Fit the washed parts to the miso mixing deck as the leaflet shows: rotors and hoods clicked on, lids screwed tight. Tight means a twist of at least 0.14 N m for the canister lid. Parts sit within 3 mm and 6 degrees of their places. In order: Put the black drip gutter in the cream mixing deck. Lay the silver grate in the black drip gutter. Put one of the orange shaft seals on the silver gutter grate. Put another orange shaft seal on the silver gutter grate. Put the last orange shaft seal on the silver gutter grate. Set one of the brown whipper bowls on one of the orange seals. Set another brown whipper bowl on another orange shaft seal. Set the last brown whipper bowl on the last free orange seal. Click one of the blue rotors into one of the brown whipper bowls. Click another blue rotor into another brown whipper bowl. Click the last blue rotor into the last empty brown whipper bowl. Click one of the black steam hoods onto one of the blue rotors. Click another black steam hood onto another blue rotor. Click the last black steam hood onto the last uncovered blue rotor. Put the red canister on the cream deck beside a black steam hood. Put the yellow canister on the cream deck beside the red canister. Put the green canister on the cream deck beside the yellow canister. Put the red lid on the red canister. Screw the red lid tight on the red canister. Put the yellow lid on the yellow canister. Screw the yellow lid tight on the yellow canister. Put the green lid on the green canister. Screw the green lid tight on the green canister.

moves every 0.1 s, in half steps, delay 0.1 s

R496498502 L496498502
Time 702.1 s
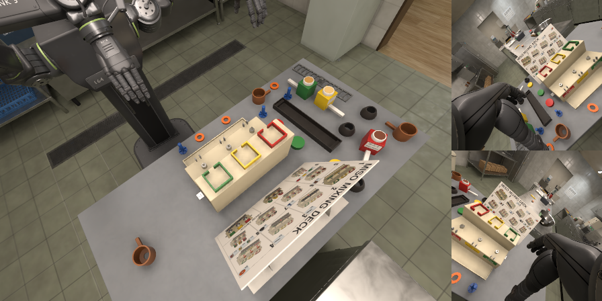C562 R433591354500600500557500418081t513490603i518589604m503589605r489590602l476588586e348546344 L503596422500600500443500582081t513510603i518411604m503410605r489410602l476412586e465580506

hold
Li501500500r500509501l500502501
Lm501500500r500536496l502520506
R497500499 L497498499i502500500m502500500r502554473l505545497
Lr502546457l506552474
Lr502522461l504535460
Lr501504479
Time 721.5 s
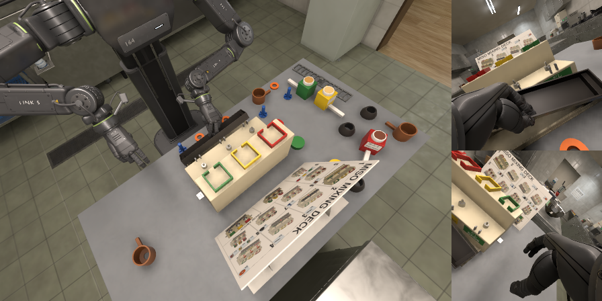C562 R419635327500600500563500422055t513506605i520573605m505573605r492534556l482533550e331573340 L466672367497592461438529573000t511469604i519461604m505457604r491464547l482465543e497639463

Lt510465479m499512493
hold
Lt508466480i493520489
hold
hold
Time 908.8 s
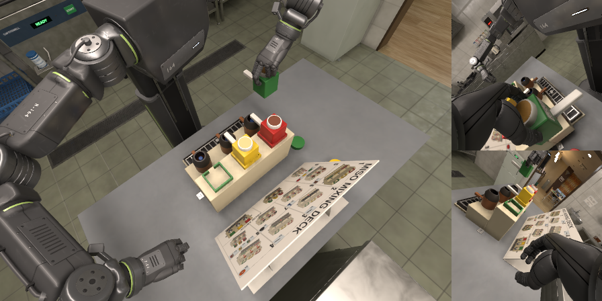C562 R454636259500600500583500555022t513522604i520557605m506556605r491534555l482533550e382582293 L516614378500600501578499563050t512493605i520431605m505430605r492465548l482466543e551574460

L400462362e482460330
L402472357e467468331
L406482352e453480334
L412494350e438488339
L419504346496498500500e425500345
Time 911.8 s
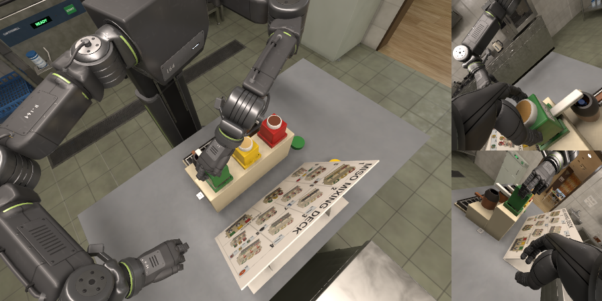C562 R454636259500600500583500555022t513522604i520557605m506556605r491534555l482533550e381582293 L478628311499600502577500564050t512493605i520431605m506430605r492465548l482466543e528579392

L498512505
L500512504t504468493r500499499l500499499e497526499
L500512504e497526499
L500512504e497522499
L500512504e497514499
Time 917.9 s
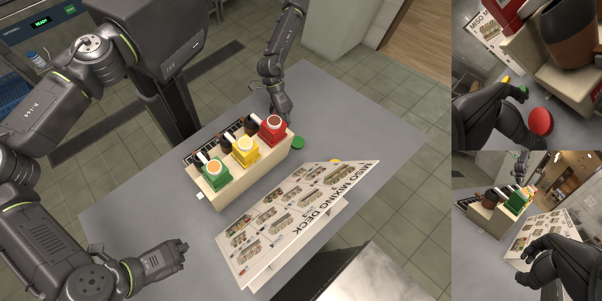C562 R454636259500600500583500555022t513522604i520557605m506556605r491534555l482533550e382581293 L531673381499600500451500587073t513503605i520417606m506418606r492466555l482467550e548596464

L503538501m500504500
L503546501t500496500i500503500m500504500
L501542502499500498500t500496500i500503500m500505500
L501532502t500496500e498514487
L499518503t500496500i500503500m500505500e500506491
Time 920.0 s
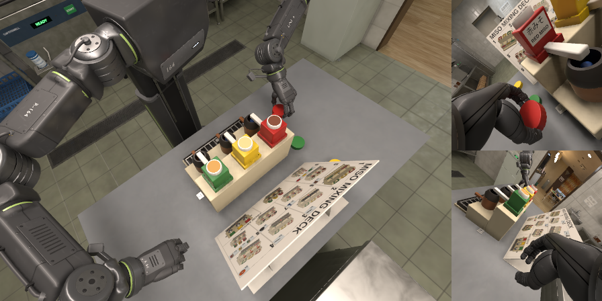C562 R454636259500600500583500555022t513522604i520557605m506556605r491534555l482533550e382581293 L531652377500600499440501580046t513490605i520432605m505432605r492466552l483467547e550588463

L475330436501426502500r500500498l500500498e493318352
L471344425503414501500e449268322
L469362415502398499500r500499498l500500498e397256308
L467398407502386499500e357294308
L465440403501380497500e340360314
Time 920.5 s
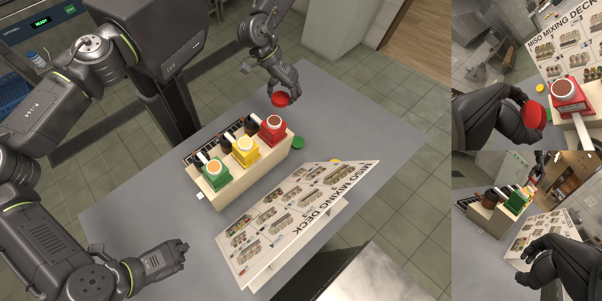C562 R454636259500600500583500555022t513522604i520557605m506556605r491534555l482533550e382581293 L526621363498600500406498535046t513491604i520432605m505432605r492466549l482467545e546552434

L467480411499392498500e351426335
L473508428497412499500i498514498r500499499l500499499e383474368
L483520453497442499500e423502409
L490524476497468499500e462514445
L496520493e486516471
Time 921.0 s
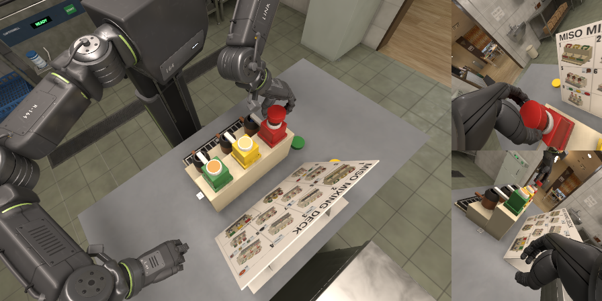C562 R454636259500600500583500555022t513522604i520557605m506556605r491534555l482533550e382581293 L521619347499600499404499471046t513491604i520432605m505432605r492465548l482466543e520535403

L498512501
hold
hold
hold
hold
hold
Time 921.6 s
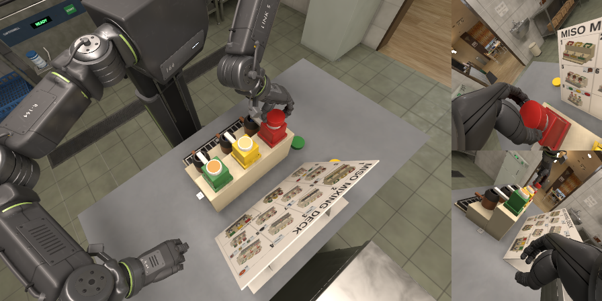C562 R454636259500600500583500555022t513522604i520557605m506556605r491534555l482533550e382581293 L521621346499600498405499468046t513491604i520432605m505432605r492465548l482466543e518536400

L500502504504500498500
L500506504504500496500
L499510503
L499512503
L499514503
L500514504
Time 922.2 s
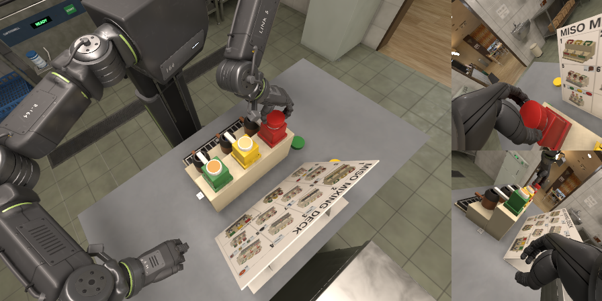C562 R454636259500600500583500555022t513522604i520557605m506556605r491534555l482533550e382581293 L521623346501600500405501468046t513491604i520432605m505432605r492465548l482466543e517537398

hold
hold
L499498503
hold
Lt501475496r500499499l500499500
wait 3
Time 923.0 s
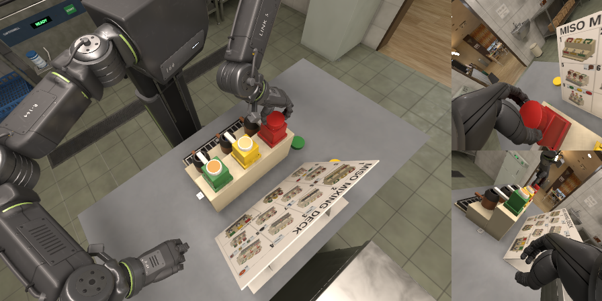C562 R454636259500600500583500555022t513522604i520557605m506556605r491534555l482533550e382581293 L521624346501600500405501468046t513491605i520432605m505433605r492464547l482465543e517538398

L499500503500546500500e531508522
L499502503500592500500
L500502504500626500500
L498502505500640500500e580508590
L497500504500644500500e604542609
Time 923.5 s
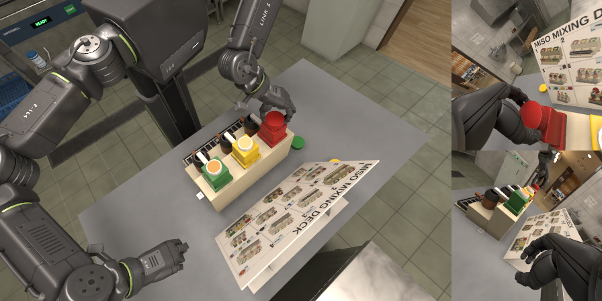C562 R454636259500600500583500555022t513522604i520557605m506556605r491534555l482533550e382581293 L521624346501600500401501516046t512491605i520432605m505433605r492464547l481465543e523538404

L497500504500646500500
L500502504498646501500
L498502505498644501500
L498502505498630501500e529510572
L499502507498612501500
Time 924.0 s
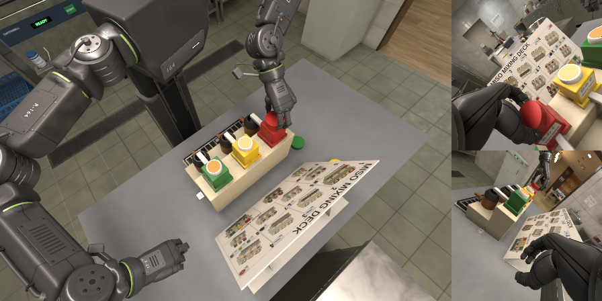C562 R454636259500600500583500555022t513522604i520557605m506556605r491534555l482533550e382581293 L521624346501600501462499593046t512491605i520432605m505432605r492464547l481465543e540544426

L500500504498598501500e511508526
L499500503496594502500e535562530
L501500502496596502500
L502502504499600503500
L503502505499614503500
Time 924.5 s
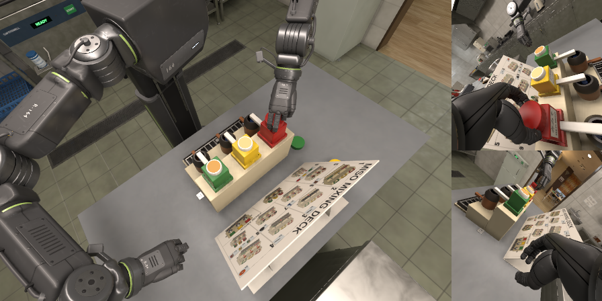C562 R454636259500600500583500555022t513522604i520557605m506556605r491534555l482533550e381581293 L521624346501600500532499595046t512491605i520432605m505432605r492464547l481465543e546551434

L500502504500628504500
L500502504500640504500e496592426
L498502505501640506500e480558405
L498500505498606505500
L498500505500562504500
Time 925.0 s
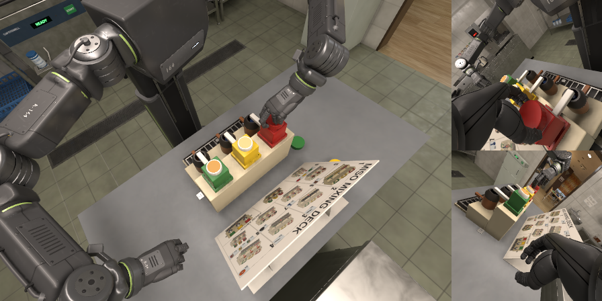C562 R454636259500600500583500555022t513522604i520557605m506556605r491534555l482533550e382581293 L521625346500600500594500533046t513490605i520432605m505432605r492464547l481465543e549572426

hold
hold
L500500504500502500500
hold
hold
L500500504500502500500t501486498i499508499m501507499e497494495
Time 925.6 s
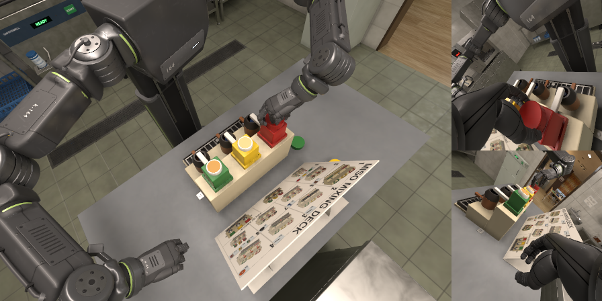C562 R454636259500600500583500555022t513522604i520557605m506556605r491534555l482533550e381581293 L521625346499600500599501516046t512490605i520432605m505432605r492464547l481465543e547574420

L500500504500504500500t500499500i500501500m500501500e496486491
L500500504500502500500t500501500i500499500m500499500
L500500504500490500500t500501500i500498500m500499500
L500500504500452500500t500501500i500498500m500498500
L502500504499408498500t500502500i500497500m500498500e519470569
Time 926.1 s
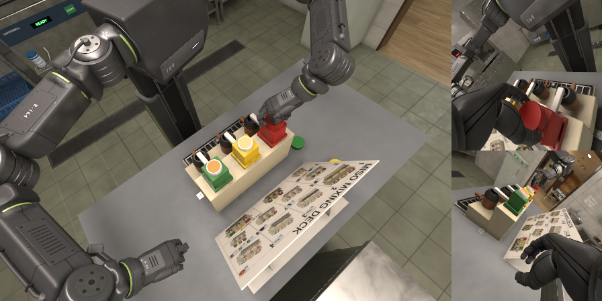C562 R454636259500600500583500555022t513522604i520557605m506556605r491534555l482533550e381581293 L521625346499600500598501518050t511493605i520430605m505430605r492464547l481465543e547572420

L502498504499376498500t501503500i500497500m500496500
L499496503497362499500e502412571
L496496502496370502500t500502500
L496496500496384502500m500501500e453354505
L494496501496398502500
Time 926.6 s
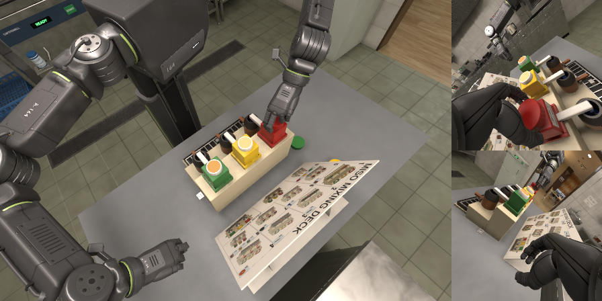C562 R454636259500600500583500555022t513522604i520557605m506556605r491534555l482533550e381581293 L521625346501600501551499586057t512496605i520427605m505426605r492464547l481465543e548560433

L497496504496420502500r500501502l500501502e387330435
L502494508498440501500t501499500r500501503l501502503e394370439
L501496511498454501500r500502506l501502503e447442470
L500498509500458500500l501501504e501500502
L502498504498458501500t500499500r500500503e530532516
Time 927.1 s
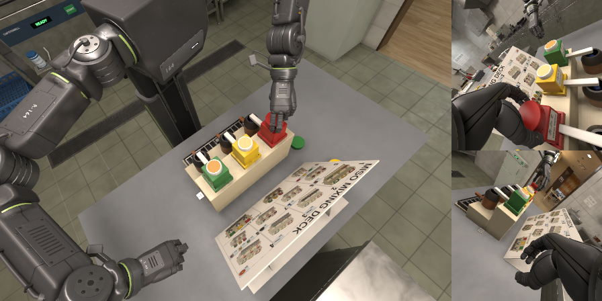C562 R453636259500600500583500555022t513522604i520557605m506556605r491534555l482533550e382581293 L521625346500600500506500600056t512496605i520427605m505427605r492465550l482467546e531531424

L503498501498458501500t500499500r500500502l500500503e537540515
L500498500500458500500m501500500r500500502e533542508
L498498501500434500500
L498498501499402498500l500500501e498520461
L499498503499374498500
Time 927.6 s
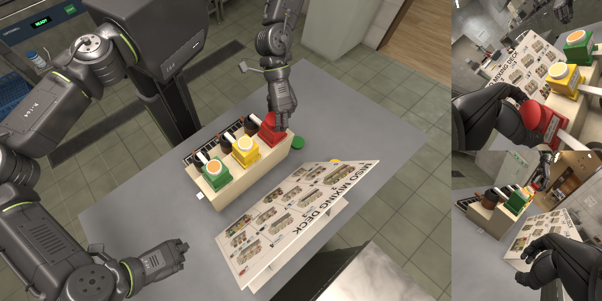C562 R454636259500600500583500555022t513522604i520557605m506556605r491534555l482533550e382581293 L521625346499600501468499595055t512495605i520427605m506427605r492466555l482467549e537538427

L499498503499360498500r500501501e470518412
L499498503499356498500e453510401
L497500504501356497500e421488392
L497498504501356497500
L496498504501358497500e412494405
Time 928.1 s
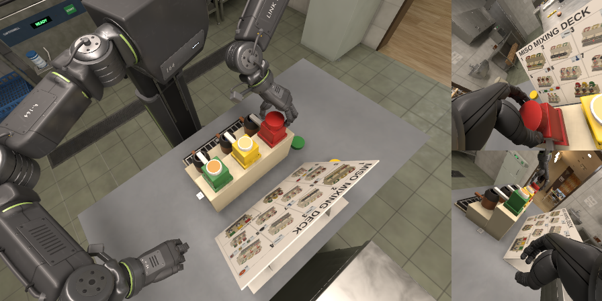C562 R454636259500600500583500555022t513522604i520557605m506556605r491534555l482533550e382581293 L521625346499600500403499525055t512495605i520427605m506427605r492467556l482467550e530540411

L496496504501392497500e432500431
L497498504502436499500
hold
L500498504500492500500
hold
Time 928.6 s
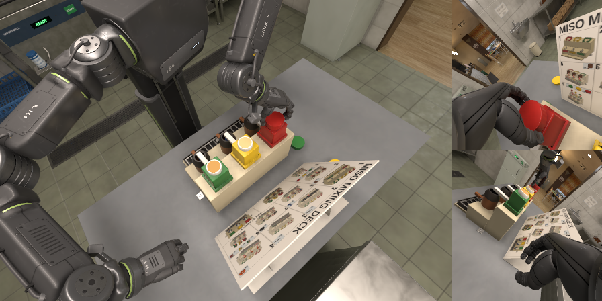C562 R454636259500600500583500555022t513522604i520557605m506556605r491534555l482533550e382581293 L521625346500600501405500467055t512495605i520427605m506427605r492467556l482467550e519539398

hold
L498500501500508500500t500496500i500504500m500504500
L499500503500522500500t500495500i500505500m500505500e513502509
L499500503500560500500
L500500504500596500500t500501500i500505500m500505500
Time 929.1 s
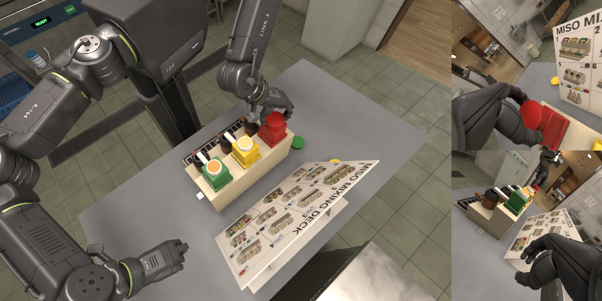C562 R454636259500600500583500555022t513522604i520557605m506556605r491534555l482533550e382581293 L521625346500600501403500474050t512493605i520430605m506430605r492467556l482467550e519539399

L500500504500624500500t500495500i500502500m500502500
L497500504499638503500t501484498i500506499m500506499r500500498l500500498e585518594
L497498504499642503500t501474496i499509499m499508498l501500498e599538609
L499498503498642501500t501474496i499511499m499510498r500500497
L500500504498642501500t501475495i499514498m500513497l501499498
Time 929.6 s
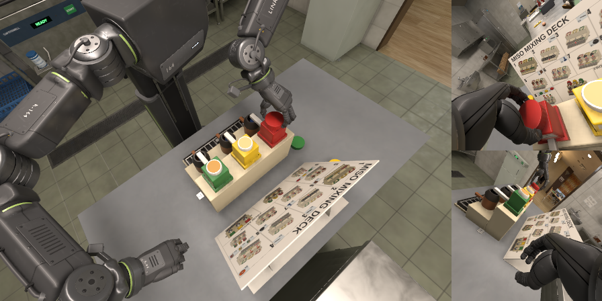C562 R454636259500600500583500555022t513522604i520557605m506556605r491534555l482533550e382581293 L521625346499600501419499559046t513490604i520431605m505432605r492467554l482467548e531539413

L498500505498640501500r500500498e543516586
L498500505498624501500t501475495r500500498l500500498
L500498504498608501500r500500498l500500498
L499498503496594502500e514516524
L500498500496592502500m500514497r500500498l500500498e546582533
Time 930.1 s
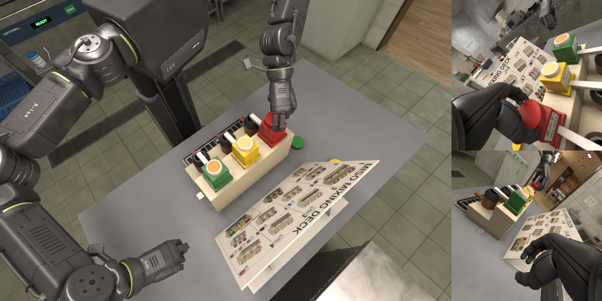C562 R454636259500600500583500555022t513522604i520557605m506556605r491534555l482533550e382581293 L521625346501600502496498600046t512489604i520431605m505431605r492467551l482467546e540542430

L500500500496594502500e563638533
L502500504499602503500
L503500505499616503500t503475495r500499498l500499499
L500500504499630503500
L497498504499640503500e493584428
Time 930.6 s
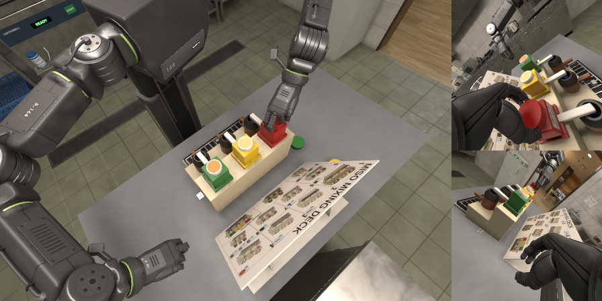C562 R454636259500600500583500555022t513522604i520557605m506556605r491534555l482533550e382581293 L521625346501600501563498578046t512490605i520431605m505432605r492466549l482466544e549563434

L498498505500636504500e478550406
L498498505499598503500r499499499l500499499
L497498504499554503500
hold
hold
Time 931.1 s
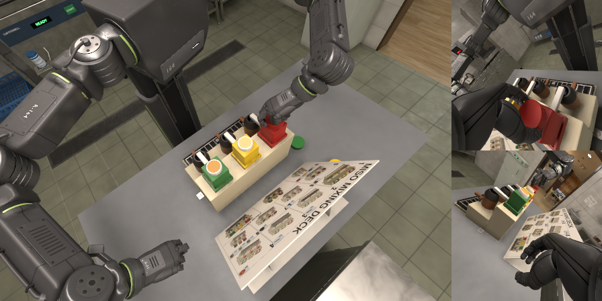C562 R454636259500600500583500555022t513522604i520557605m506556605r491534555l482533550e381581293 L521625346500600500599500517046t513490605i520431605m505432605r491465547l482465543e547574421

L500498504
hold
L499500503500502500500t501487499i499507500m500507499r500499500e496492493
L499500503500504500500t500501500i500501500m500501500r500500499e496488491
Li500499500m500499500r500501500e496488491
L500498504500500500500t500501500i500498500m500498500r500501500
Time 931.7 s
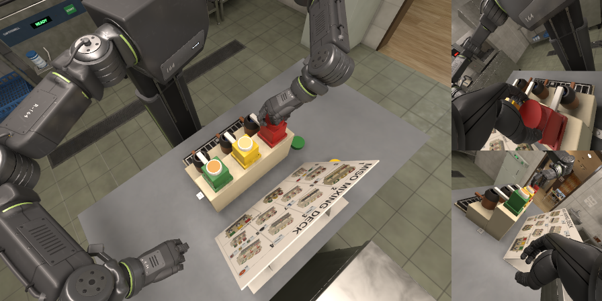C562 R454636259500600500583500555022t513522604i520557605m506556605r491534555l482533550e381581293 L521625346500600500599500515047t513491605i520431605m505432605r491465547l482465543e547573420

L500498504500472500500t500501500i500497500m500498500
L500498504499428498500t500502500i500497500m500497500r500499500e516480550
L502498504499388498500t500503500i500497500m500496500
L500498504497366499500i500499500m500497500e511430580
L498496505496366502500m500499500r500500501l500500501
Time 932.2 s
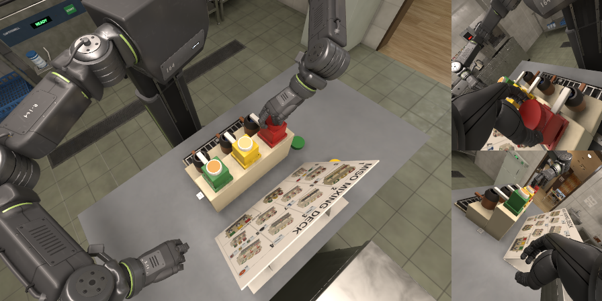C562 R454636259500600500583500555022t513522604i520557605m506556605r491534555l482533550e381581293 L521626346501600501590498544054t512494605i520427605m505428605r492465547l482465543e548570426

L496496502496378502500r500502502l500501501e472376525
L496496500495390503500r500501505l500502504
L496496502496408502500t500499500e405330449
L500496504496428502500r500500503e388346433
L500496509498444501500r500500502e418404452
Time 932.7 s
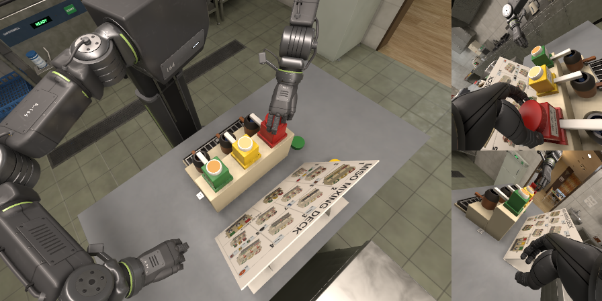C562 R454636259500600500583500555022t513522604i520557605m506556605r491534555l482533550e382581293 L521626345501600501525499597057t512496605i520427605m505427605r492466551l482467546e541544430

L500496509500452500500r500500502l501500501e475472486
L499498507500452500500e519520511
L502498504498452501500r500500502l500500501e537540515
L503498501497442499500r500500502l500500501
L500498500497412499500l500500501
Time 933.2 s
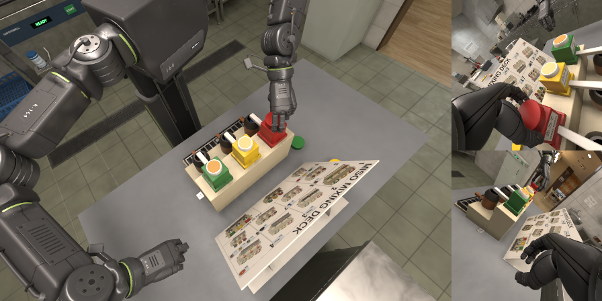C562 R454636259500600500583500555022t513522604i520557605m506556605r491534555l482533550e382581293 L521625346500600501488499599056t512495605i520427605m505427605r492466554l482467548e535536427

L498498501499384498500l500500501e488518445
L498498501497366499500l500500501e480524425
L498496501499358498500l500500501e461514408
L497498504499356498500e437500395
L498500505502354499500e415486393
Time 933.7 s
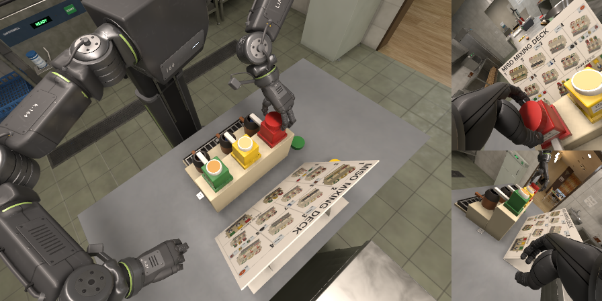C562 R453636259500600500583500555022t513522604i520557605m506556605r491534555l482533550e382581293 L521625346499600500422500562056t512495605i520427605m505427605r492466555l482467549e534541417

L496500506501354497500
L496498504501372497500t501499500e422498416
L495498503501414497500
hold
hold
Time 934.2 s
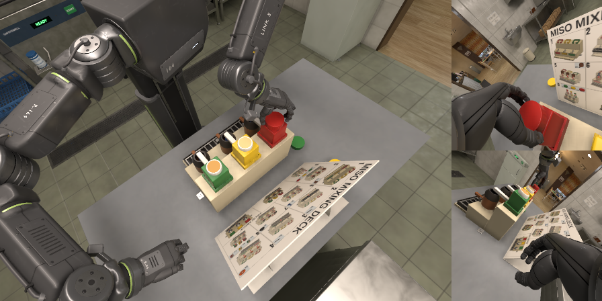C562 R454636259500600500583500555022t513522604i520557605m506556605r491534555l482533550e382581293 L521625346500600500403500474055t513495605i520427605m505427605r492466555l482467549e520539399

hold
hold
L499498503501508502500t500499500i500502500m500502500l501500501
L499500503501522502500t500495500i500505500m500505500
L500500504500558500500i500505500e531498531
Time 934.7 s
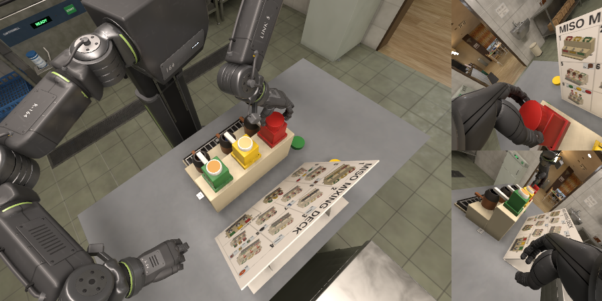C562 R454636259500600500583500555022t513522604i520557605m506556605r491534555l482533550e382581293 L521625346501600500405501468055t513494605i520427605m505427605r492466555l482467549e519539398

L500500504498596501500i500505500m500505500e539486552
L500500504498624501500t499499500i500501500m500501500
L498498505498638501500t500490500i499504500m500504500r500500499l500500499e583514595
L498498505500642500500t500479497i499508499m500507498r500500497l500500498e598540607
L499498503498642501500t501474496i499512499m500511498
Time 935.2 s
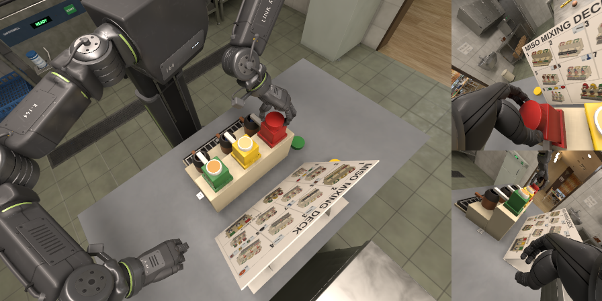C562 R454636259500600500583500555022t513522604i520557605m506556605r491534555l482533550e382581293 L521625346500600500405500532049t513493605i520431605m505431605r492466555l483467550e527538409

L500500504498642501500l500500498e565528604
L500500504498640501500t501475495i499515498m500513497r500500498l500500498
L498500505498626501500r500500498e515494557
L498498505498608501500r500500498l501500498
L499498503496592502500r500500498e511508521
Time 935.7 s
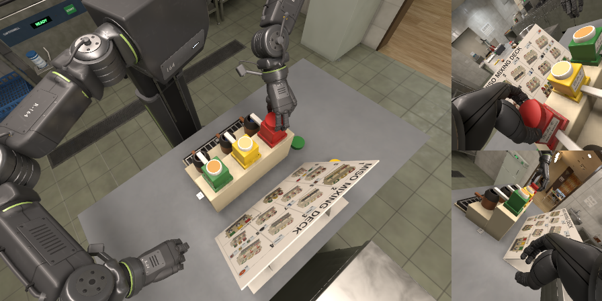C562 R454636259500600500583500555022t513522604i520557605m506556605r491534555l482533550e382581293 L521626346500600502474498597046t513490605i520431605m505431605r492466552l482467547e540542428

L500498500496588500500e545574531
L500500500496592502500r500500498l500500498e566636539
L502500504498602501500
L503500505499616503500
L500498504499630503500
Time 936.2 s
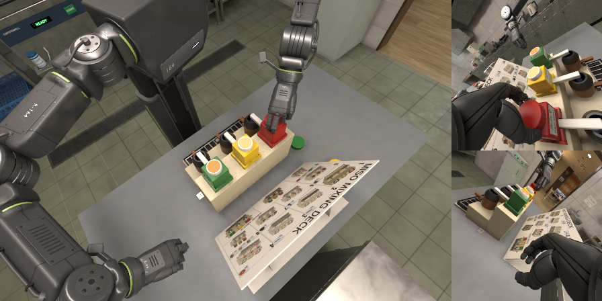C562 R454636259500600500583500555022t513522604i520557605m506556605r491534555l482533550e381581293 L521626346501600501540499592046t512490605i520431605m505432605r492467549l482467544e548557434

L500498504500638504500r500499499l500499499e495586427
L498498505500638504500e479550408
L498498505498602505500
L497498504497558504500
Lr499499499l500499499
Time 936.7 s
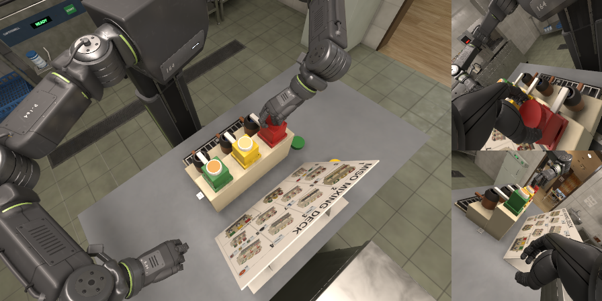C562 R454636259500600500583500555022t513522604i520557605m506556605r491534555l482533550e381581293 L521626346500600501597500525046t513490605i520431605m505432605r492466548l482466543e548574423

hold
hold
hold
L499500503502504499500t501486498i499508499m500507499e496494491
L500498504500506500500t500499500i500501500m500501500e496488491
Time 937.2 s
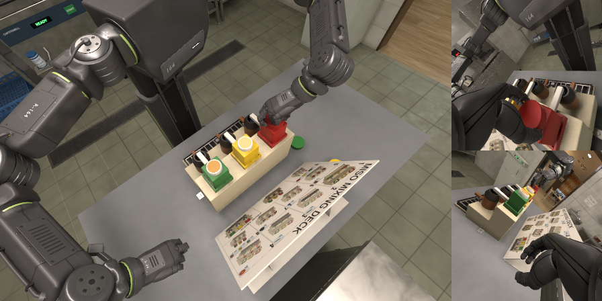C562 R454636259500600500583500555022t513522604i520557605m506556605r491534555l482533550e381581293 L521626346499600500599501516046t513490605i520432605m505432605r491465547l482465542e547574420

L500498504500502500500t500501500i500499500m500499500
L500498504499490498500t500501500i500498500m500498500
L500500504499450498500t500501500i500498500m500498500
L502500504499408498500t500502500i500497500m500497500e518470563
L500498504500376500500t500504500i500496500m500496500
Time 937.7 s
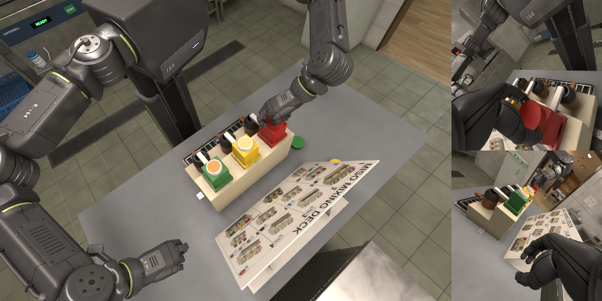C562 R454636259500600500583500555022t513522604i520557605m506556605r491534555l482533550e381581293 L521626346500600500598500522051t512493605i520429605m505430605r491465547l482465542e547572422

L499496503498362501500t500503500e503416568
L497496504496370502500m500498500
L496496502495382503500i500501500m500501500r500500501l500501502e455356504
L494496501495398503500t500499500r500501503l501502503
L497494504496418502500l500501504e388330433
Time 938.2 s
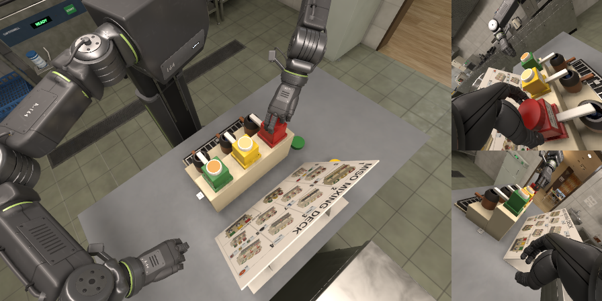C562 R454636259500600500583500555022t513522604i520557605m506556605r491534555l482533550e382581293 L521626346501600501545498589058t512496605i520426605m505426605r491465547l482465543e547555433

L499494507498438501500r500501506l501502503e401376440
L500496509500452500500t500499500m501500500l500501504
L500498509500456500500
L503500505498456501500r500500502e537542520
L504498503498456501500r500500502l500500501e539550516
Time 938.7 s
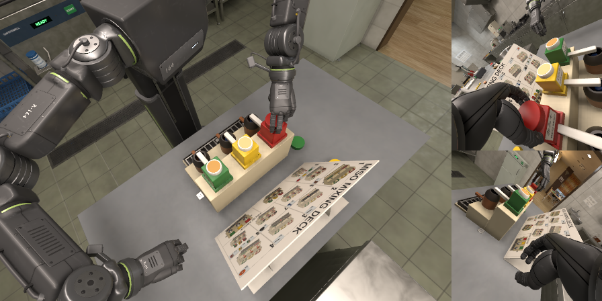C562 R453636259500600500583500555022t513522604i520557605m506556605r491534555l482533550e382581293 L520626346500600501503499600056t512495605i520427605m505427605r491466553l482467548e533534425

L500498500498442501500
L498498501500410500500
L498498501499382498500l501500501e486516440
L498498501499364498500
L498498501498358496500
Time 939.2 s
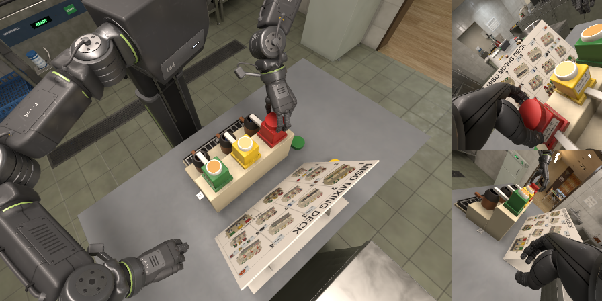C562 R454636259500600500583500555022t513522604i520557605m506556605r491534555l482533550e382581293 L521626346499600501450499587056t513495605i520427605m506427605r491466556l482468550e538541424

L497498504499356498500e429490393
L498498505501356497500e415486393
L498498505501354497500e414492400
L496498504501376497500e421496419
L495498503502418499500
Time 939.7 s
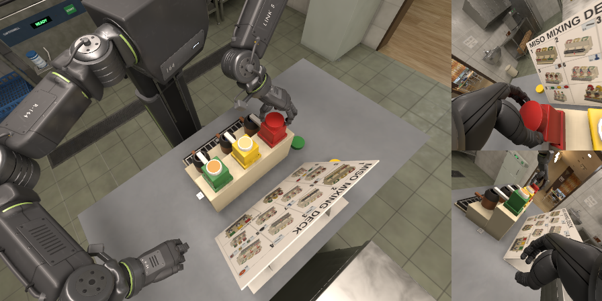C562 R454636259500600500583500555022t513522604i520557605m506556605r491534555l482533550e382581293 L521626346500600500400500503056t512495605i520427605m506427605r491466556l482468550e525540404

hold
L499498503500486500500
hold
hold
L499500503500508500500t500498500i499502500m500502500
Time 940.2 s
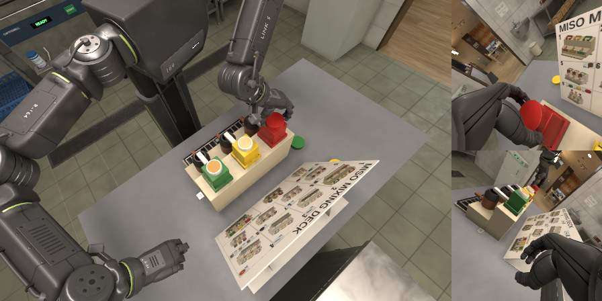C562 R454636259500600500583500555022t513522604i520557605m506556605r491534555l482533550e382581293 L521626346500600500405500467056t512495605i520427605m506427605r491466556l482468550e519540398

L499500503500522500500t500495500i499505500m500505500e513502509
L500500504500560500500
L502500504500598500500t500496500i500505500m500505500
L500498504500626500500t500499500i500501500m500501500
L498498505500638500500t500489499i500504499m500504499r500500499l500500499e585518594
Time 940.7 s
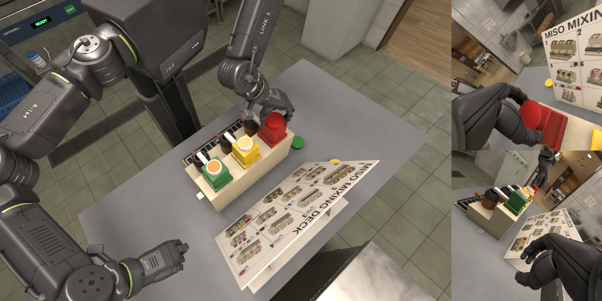C562 R454636259500600500583500555022t513522604i520557605m506556605r491534555l482533550e382581293 L521626346500600500400500494050t513493605i520431605m506431605r491466556l482468550e522539402

L498498505500642500500t501479497i499508499m500507498r500500497l500500498e596538608
L499500503498642501500t501474496i499511499m499511498
L500498504498642501500i499512499l501500498e566528606
L500500504498640501500t500475495i499514498m500513497r500500498l501499498e540510585
L500500504498624501500r500500498
